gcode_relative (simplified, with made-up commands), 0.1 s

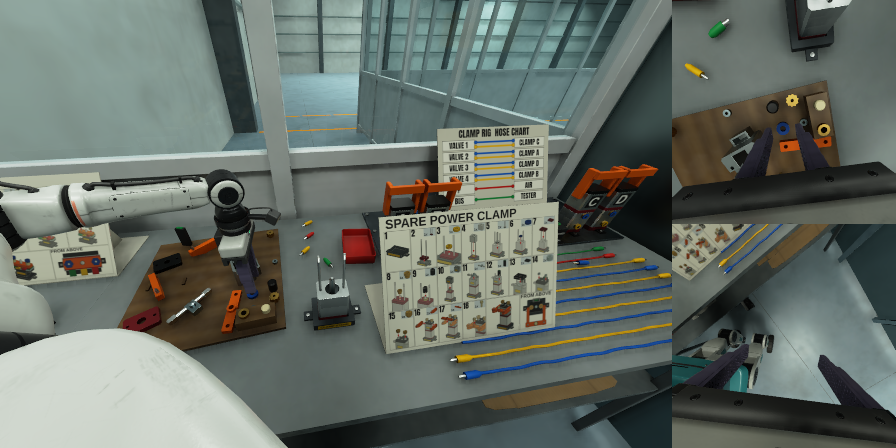R 260 -310 327, 0 0 -100, 0 -100 0, 128. L 341 462 69, -1 0 -100, -71 -70 1, 42. Base. Head 36 36. Camera 141 52 540, 65 48 -59, 59 -81 0

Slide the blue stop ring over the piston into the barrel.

T2 G91 G1 X-0.8 Y1.1 Z-7.6
